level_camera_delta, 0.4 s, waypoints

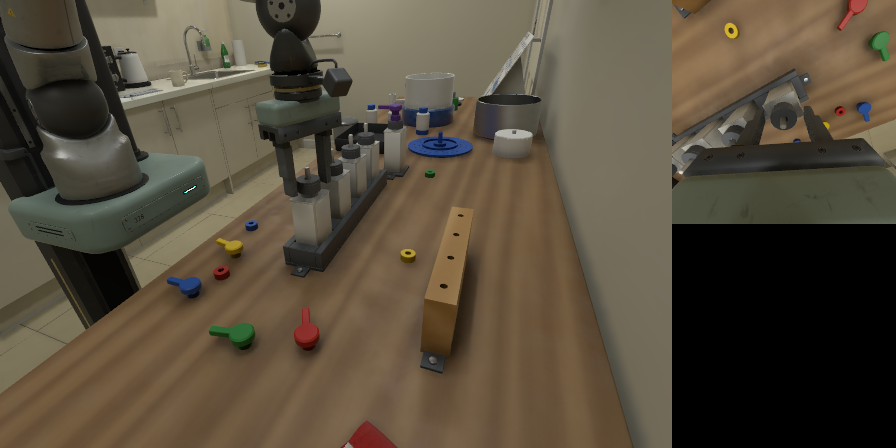R -55 198 491, 0 100 -1, -72 0 -69, 56. Base. Camera 330, -3 49 87, 100 7 0

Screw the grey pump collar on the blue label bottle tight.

R500501501501428500474 B500500500
